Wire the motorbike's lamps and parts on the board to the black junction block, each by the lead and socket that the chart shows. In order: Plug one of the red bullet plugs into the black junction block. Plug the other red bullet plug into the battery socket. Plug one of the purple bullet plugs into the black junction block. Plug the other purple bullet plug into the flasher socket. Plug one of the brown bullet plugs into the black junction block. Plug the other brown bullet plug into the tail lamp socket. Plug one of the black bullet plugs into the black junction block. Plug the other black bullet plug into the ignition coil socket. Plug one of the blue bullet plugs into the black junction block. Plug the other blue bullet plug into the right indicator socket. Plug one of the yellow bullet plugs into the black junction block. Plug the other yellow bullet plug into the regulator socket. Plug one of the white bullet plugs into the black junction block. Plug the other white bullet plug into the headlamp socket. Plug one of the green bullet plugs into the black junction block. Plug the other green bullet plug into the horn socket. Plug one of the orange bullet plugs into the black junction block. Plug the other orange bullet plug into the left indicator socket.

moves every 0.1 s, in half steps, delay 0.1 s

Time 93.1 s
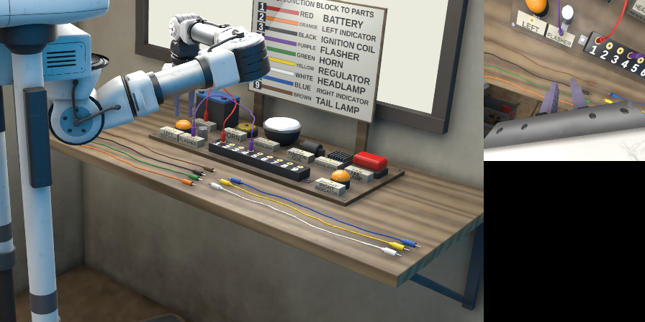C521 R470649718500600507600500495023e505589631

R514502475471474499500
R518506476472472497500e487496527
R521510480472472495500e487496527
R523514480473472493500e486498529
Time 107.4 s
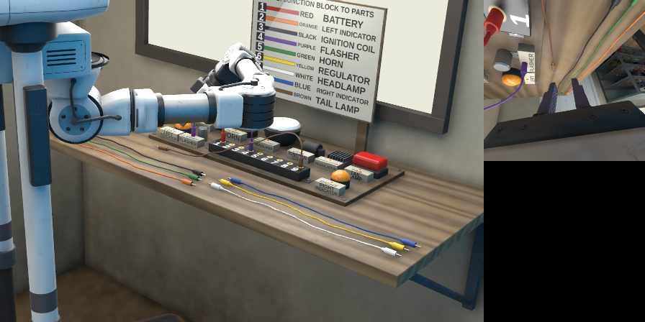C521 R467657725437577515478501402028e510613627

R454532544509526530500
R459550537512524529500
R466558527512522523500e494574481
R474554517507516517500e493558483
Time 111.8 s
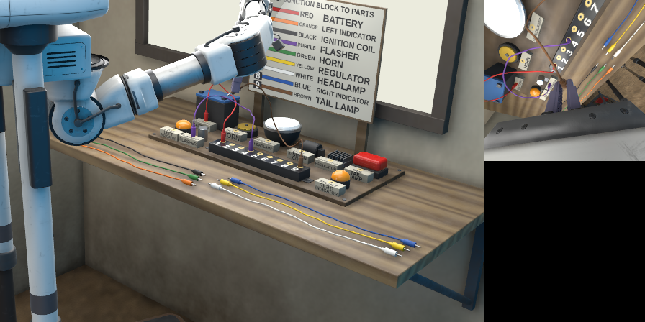C521 R504631722487599500508501400010e503586634

R593462473504474470500e497468470
R593470471506474468500e502474461
R594482470508472469500e513498454
R597490468510472470500e522516446
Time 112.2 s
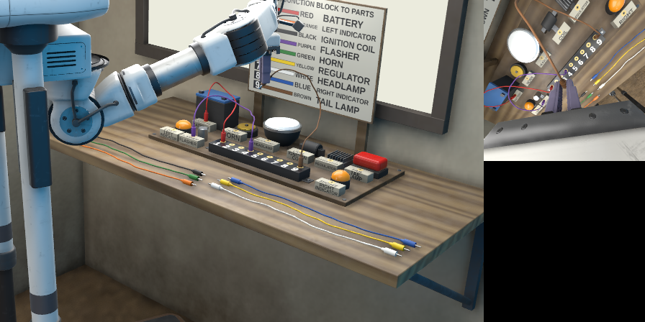C521 R523624716509600502526500404010e502579629

R599502467511474472500
R599510467512474470500
R600518465514474471500
R600522465516474471500e518522426
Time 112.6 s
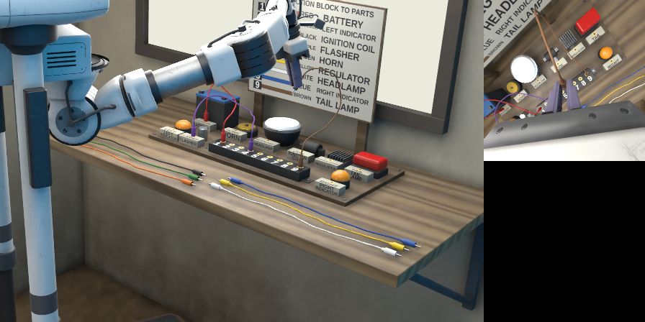C521 R543624709528595513544499410010e506582617

R600526463517474474500e515528421
R600526463517474472500e514534425
R600526463519474475500e512546424
R600528463521474475500e510552430
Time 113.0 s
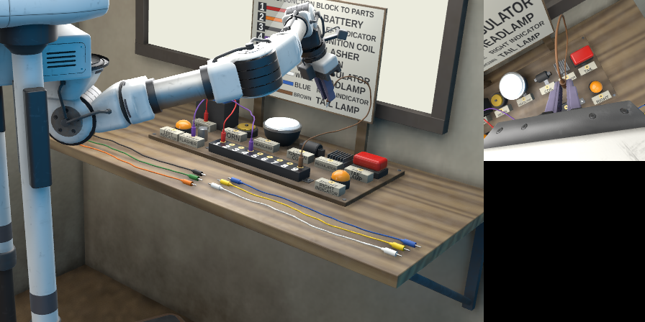C521 R563629702541586530560499420010e510588602

R596536464523474476500
R586550467522476478500
R558576477518480483500
R528598486514484488500e500582460
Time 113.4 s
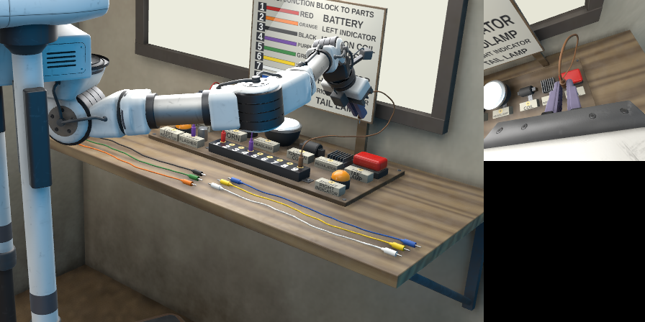C521 R581638695547573549573499432010e512601589

R506604496509490492500e499568472
R500596500e497552489
R500576500e498542499
R500554500502500501500e500528500
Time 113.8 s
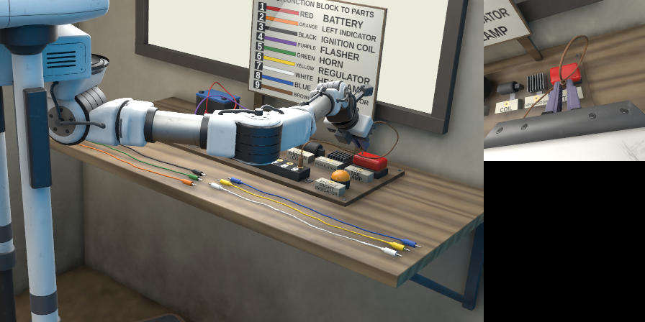C521 R583658694547568556577499437010e512615583

R498528499
R498512499500500500500
hold
hold
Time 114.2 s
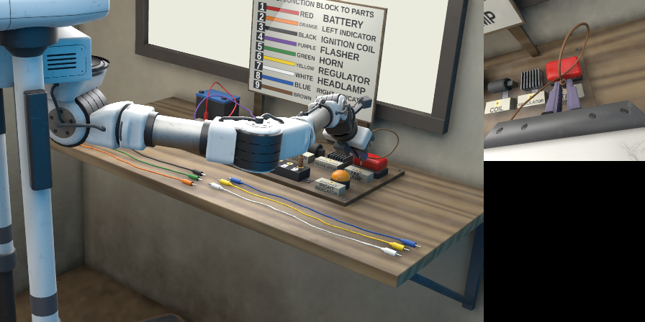C521 R583663694547568557577499437010e511619583

hold
R501506498
R501510498503500499500
R501512498
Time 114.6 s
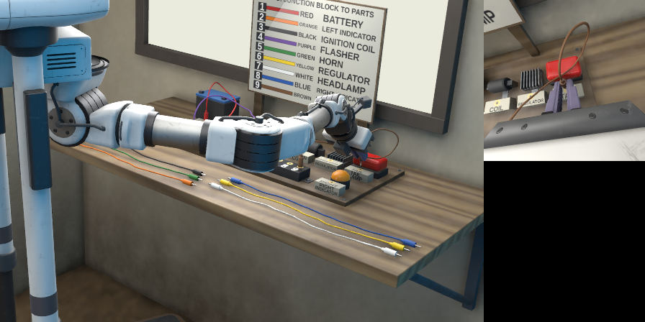C521 R583663694547568556577499437010e511619583

R500512500
R500512500
R500512500
R500512500
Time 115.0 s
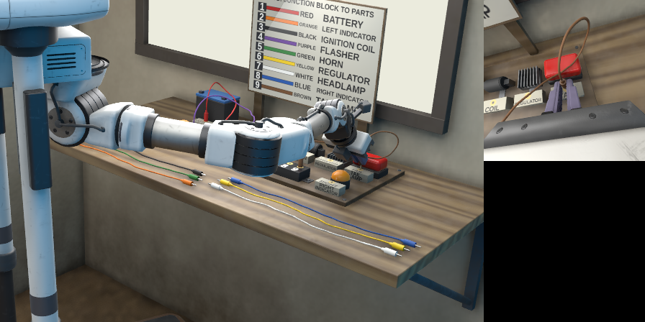C521 R583666694547567557577500437010e511621582

R500512500
R500516500
R500518500
R502520501
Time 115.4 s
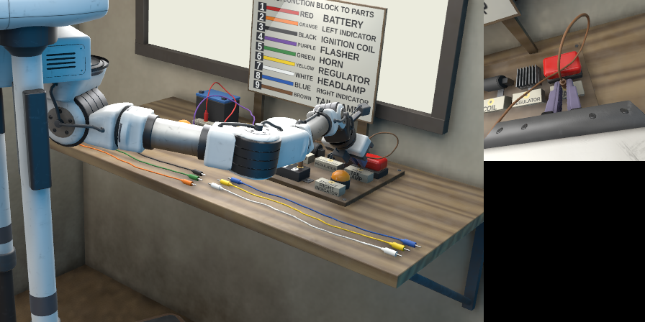C521 R583667693547567558578500437010e511622582

R502520501
R501524503
R501528503
hold
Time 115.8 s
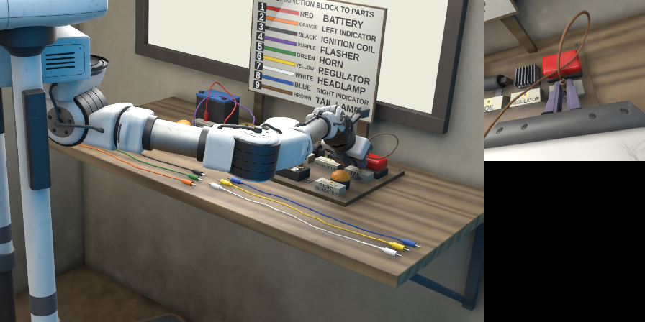C521 R583668693548566558577500437010e511623582

hold
R500514500
R500508500
R500504500
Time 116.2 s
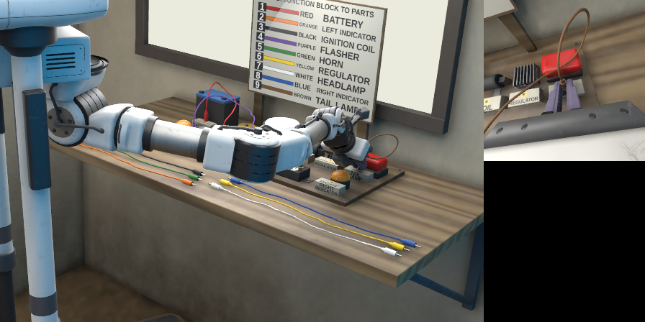C521 R583669694548566558578499437010e511624582

R500500500
R500498500e503486505
Re501490503
hold
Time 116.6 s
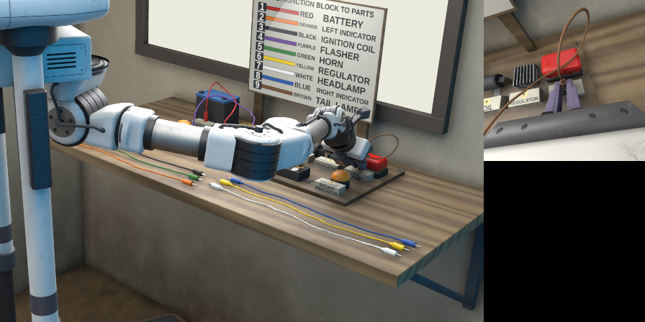C521 R583669694547567557577500437010e511623582

R500498500
hold
hold
R500498500500500500513
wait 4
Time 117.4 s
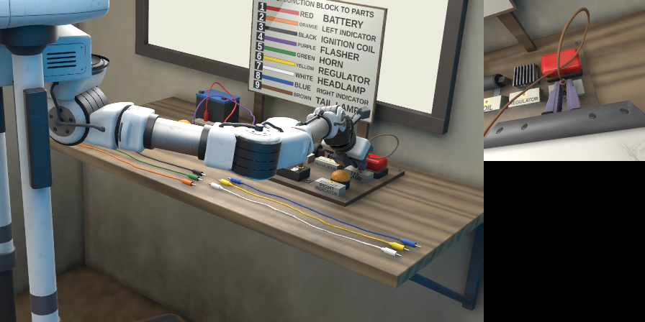C521 R583669694547567557577500437011e511623583

hold
R497498497
R491488489
R484470478497498501500
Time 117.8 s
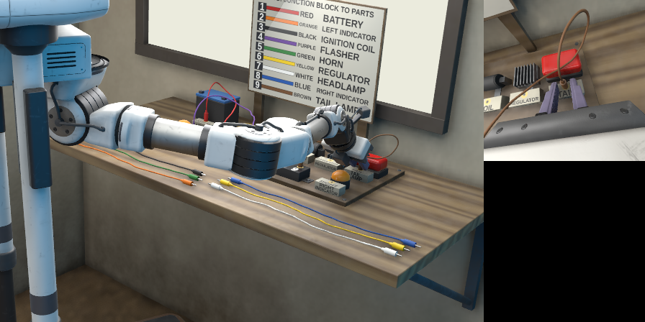C521 R583669693547567557577500437023e511622582

R474448469495494503500
R473426466491490508500e495444469
R478408472484482512500
R477402480479476514506
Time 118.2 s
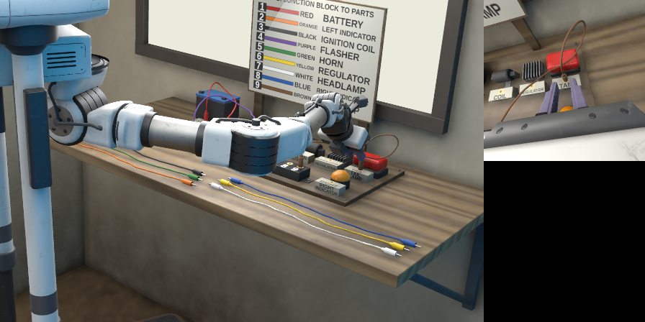C521 R578659688544570556580499439023e510616576

R465418484476472515500
R449444488474472515500e501452517
R439468488474472515500e501458517
R432484489473474512500e499464515
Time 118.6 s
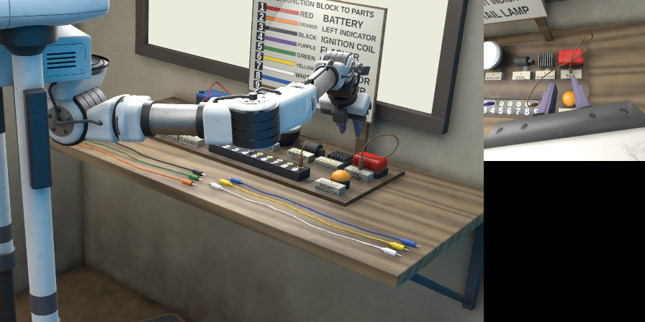C521 R572643684527582550589499455029e510605578

R428492489471474512500e499468516
R427492491472472510500e500466521
R427492491470472509500
R427492491470472507500
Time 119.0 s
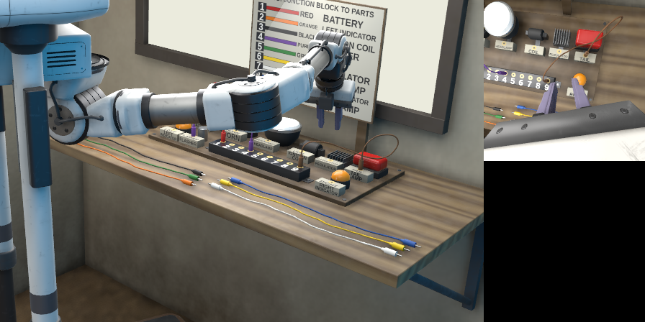C521 R557640682512592537596499472029e510597581

R427492491471472505500
R428492489471474505500e496466526
R427492491470474503500e495462530
R429492492468474500500e495464534
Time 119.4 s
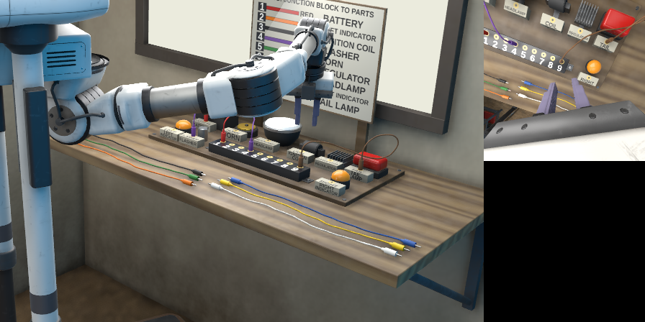C521 R543639680502598519600499491029e509591586

R429492492468472500500e495468534
R429494492471472499500e495470534
R430498496472474497500e494472538
R433504499470474496500e494474544
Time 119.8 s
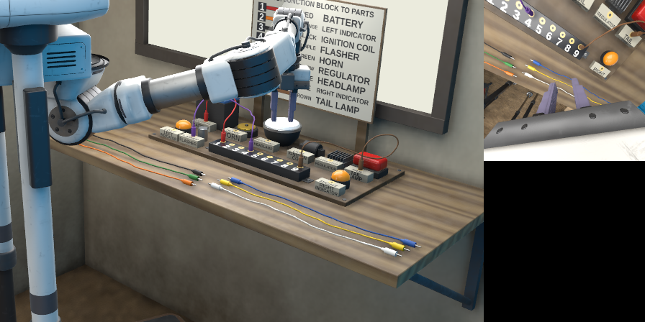C521 R528637678501600498599499511029e508584592

R436510504470474495500
R438514509471472493500
R439520512471472491500
R442526517471474491500
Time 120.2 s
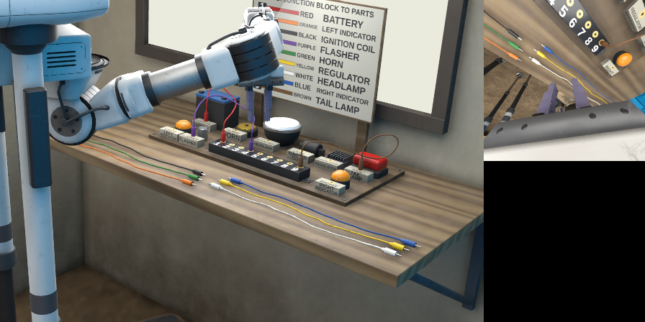C521 R515639679508597478596499529029e507580602

R445532522472474489500
R445538526475474488500e487500584
R447540527475474488500e482502587
R449542528475474486500
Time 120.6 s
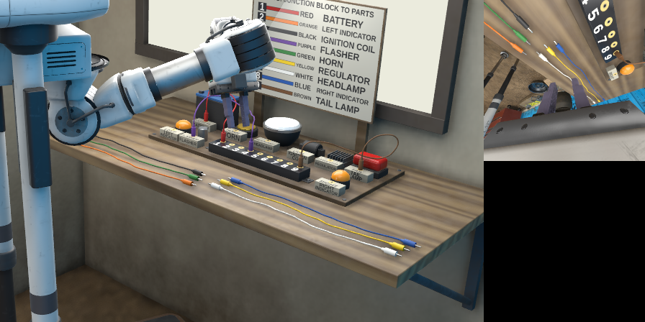C521 R503645683520590462588500547029e505580618

R448544529476472484500
R446546529476472482500
R447550527477474480500
R448558525479474481500e460520592
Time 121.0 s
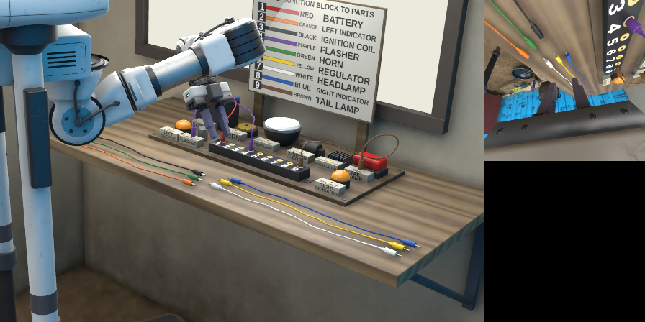C521 R493654689538579453578500563029e501583636

R452566518481476481500e451508587
R460564512484480484500e454514576
R471552505489486488500
R482536503494490494500
